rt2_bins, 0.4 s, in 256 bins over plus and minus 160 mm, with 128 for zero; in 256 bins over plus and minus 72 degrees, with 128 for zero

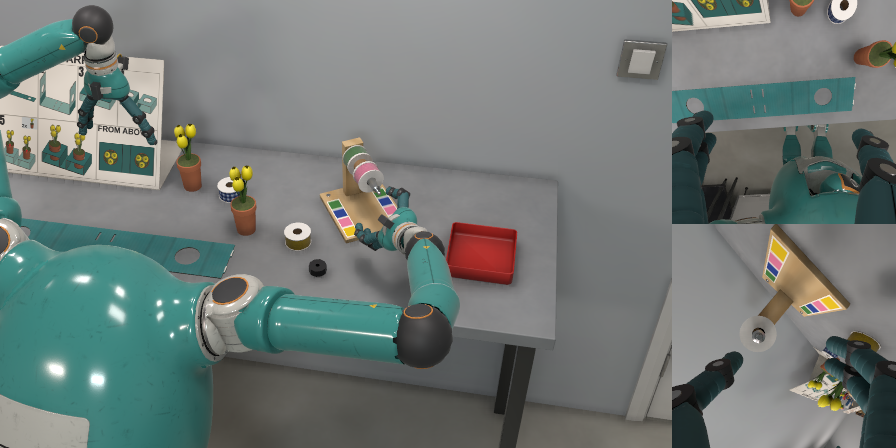R 510 -348 126, 73 60 -34, -63 40 -66, 79, tips 0 -48 145, 12 48 147, -12 47 146. L 408 163 289, 0 0 -100, 0 -100 0, 126, tips 0 75 145, 12 -74 147, -12 -74 147. Base. Camera -768 -719 1272, 70 25 -66, 32 -95 -2

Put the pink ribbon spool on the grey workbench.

0 146 128 128 143 110 127 95 128 128 128 128 128 128 128 128 128 128 128 128 128 128 128 0 128 128 128 128 128 128 128 128 128 128 128 128
